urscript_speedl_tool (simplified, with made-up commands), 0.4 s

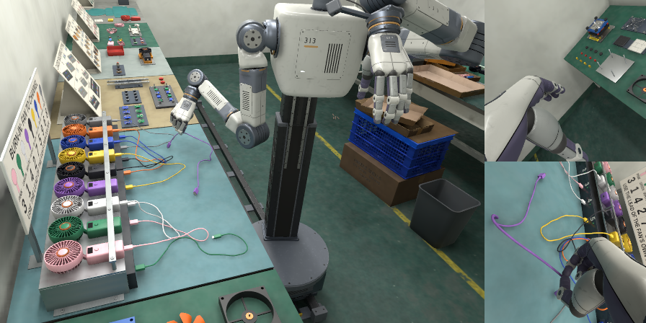R -211 710 1301, -27 96 6, -23 0 -97, 0, tips 18 40 107, 19 52 108, 7 45 65, -10 42 58, -22 41 52. L 277 293 691, 0 100 0, -4 0 100, 96, tips 15 12 123, 21 -106 124, 4 -106 125, -13 -107 122, -28 -104 102. Base. Camera 791, 3 54 84, 100 -5 0

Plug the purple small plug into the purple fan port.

right: speedl(in_tool([0.000, 0.000, 0.000, 0.00, 0.00, 0.00]), a=5)
right: rq_move(255)
right: set_thumb([0.000, 0.000, 0.000])
right: set_index([0.000, 0.000, 0.000])
right: set_middle([0.000, 0.000, 0.000])
right: set_ring([0.000, 0.000, 0.000])
right: set_little([0.000, 0.000, 0.000])
left: speedl(in_tool([0.000, 0.000, 0.000, 0.00, 0.00, 0.00]), a=5)
left: rq_move(0)
left: set_thumb([0.000, 0.000, 0.000])
left: set_index([0.000, 0.000, 0.000])
left: set_middle([0.000, 0.000, 0.000])
left: set_ring([0.000, 0.000, 0.000])
left: set_little([0.000, 0.000, 0.000])
set_base([0.000, 0.000, 0.000])
